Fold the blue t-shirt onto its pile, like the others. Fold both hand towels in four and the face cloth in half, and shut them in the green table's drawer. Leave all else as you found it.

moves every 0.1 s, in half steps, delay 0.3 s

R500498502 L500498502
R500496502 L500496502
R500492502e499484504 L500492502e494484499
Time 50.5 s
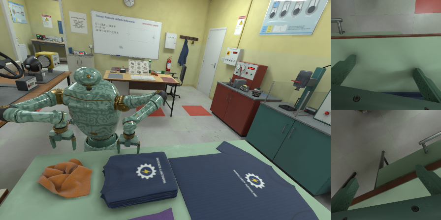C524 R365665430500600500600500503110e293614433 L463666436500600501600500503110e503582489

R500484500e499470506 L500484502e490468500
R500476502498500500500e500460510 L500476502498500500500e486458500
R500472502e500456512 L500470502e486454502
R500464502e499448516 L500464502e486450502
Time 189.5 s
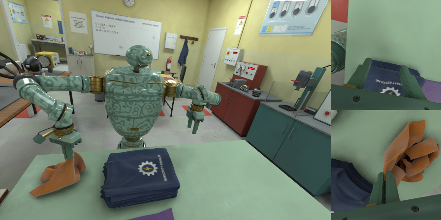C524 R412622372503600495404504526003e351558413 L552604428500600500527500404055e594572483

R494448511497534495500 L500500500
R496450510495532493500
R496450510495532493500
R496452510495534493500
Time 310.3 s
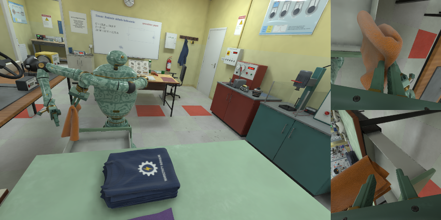C524 R317661488563547439466588533040e264571550 L358615477457589488414455475008e443581519

L500498500498502502500
hold
hold
hold
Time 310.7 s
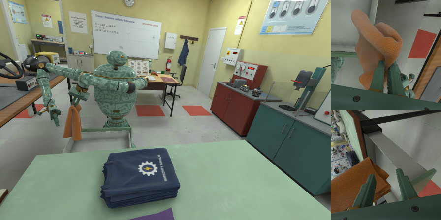C524 R318661488563547439466588533040e264571550 L358615477457589488414455475008e443582519

hold
hold
hold
hold
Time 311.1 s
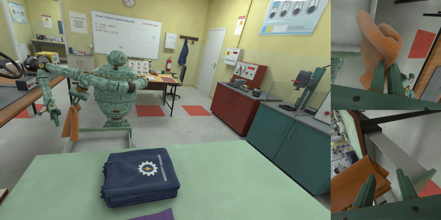C524 R318661488563547439467588533040e264571550 L358615477456589488414455476008e443582519

hold
hold
hold
hold
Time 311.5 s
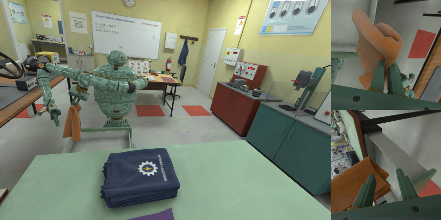C524 R318661488563547439467588533040e264571550 L358615477456589488414455476008e443582519

hold
hold
hold
hold
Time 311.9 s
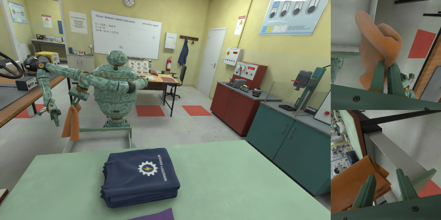C524 R318661488563547439467588533040e264571550 L358615477456589488414455476008e443582519

hold
hold
hold
hold
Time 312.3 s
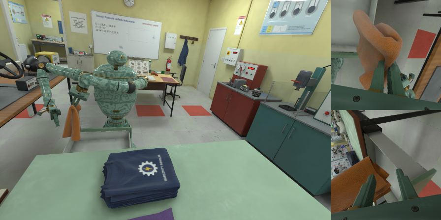C524 R318661488563547439467588533040e264571550 L358615477456589488414455476008e443582519

hold
hold
hold
hold
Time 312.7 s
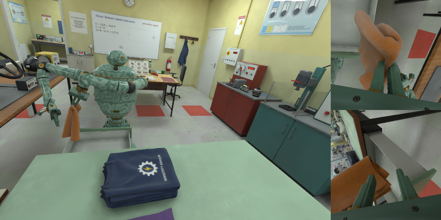C524 R318661488563547439467588533040e264571550 L358615477456589488414455476008e443582519

hold
hold
hold
hold
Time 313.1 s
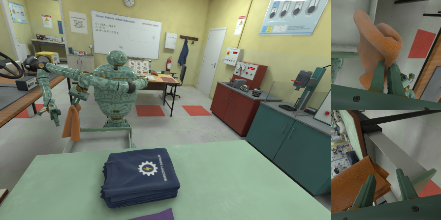C524 R318661488563547439467588533040e264571550 L358615477456589488414455476008e443582519

hold
hold
hold
hold
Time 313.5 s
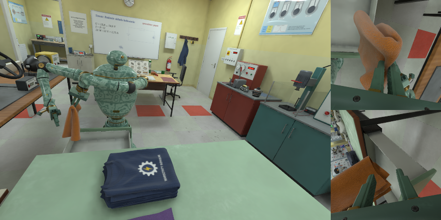C524 R318661488563547439467588533040e264571550 L358615477456589488414455476008e443582519

L502510502
L504524503
L506538503
L508548503
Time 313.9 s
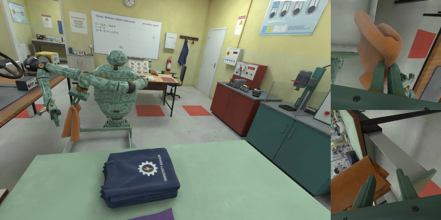C524 R318661488563547439467588533040e264571550 L358615477456589488414455476008e443582519

L510552504e514542498
L513552504
L513552504500500500500
L513552504
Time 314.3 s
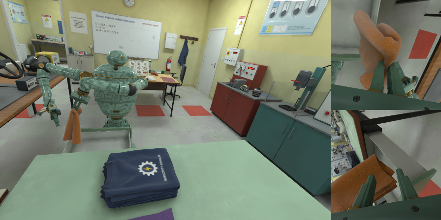C524 R318661488563547439466588533040e264571550 L359623477456589488414454476008e445587519

L517552505500500498500
L519552507
L521550508501502496500
L525550508501502496500
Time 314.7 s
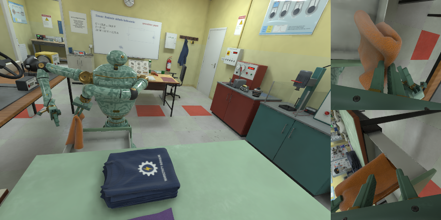C524 R318661488563547439467588533040e264571550 L361634478457589488414455475008e448595519

L525548508501500496500
L527548509501500496500
L529546509
L531546509500500498500
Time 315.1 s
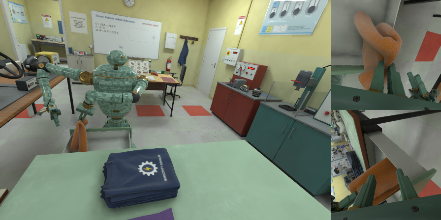C524 R318661488563547439467588533040e264571550 L366645479459590489413457475008e452600519

L531544511500500498500
L532542512501502496500
L535542510
L537540510500500498500
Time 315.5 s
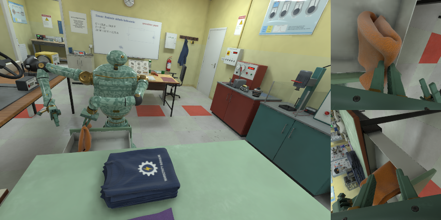C524 R318661488563547439466588533040e264571550 L372656481461591489412459475008e458606520

L541540511501500496500
L538538513
L538538513
L540538513
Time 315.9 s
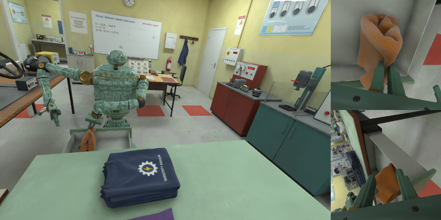C524 R318661488563547439466588533040e264571550 L379665483462592489412461475008e464611522

L540536513500500500500
L541536511500500502500
L541534511
L542534513499500504500
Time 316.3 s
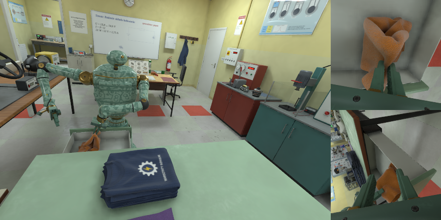C524 R318661488563547439467588533040e264571550 L387673486463592490411462475008e471615525

L542532513
L542532513499502504500
L542530513497502506500
L542530513497500508500
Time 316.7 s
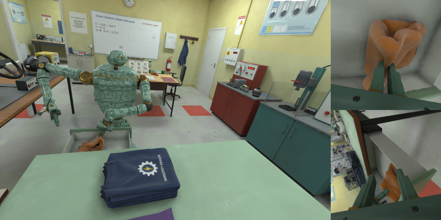C524 R318661488564547439467588533040e264571550 L396681488462592489412460474008e480620529

L544528514496500510500
L542526513496500510500
L535520510496500510500
L525514506499500508500
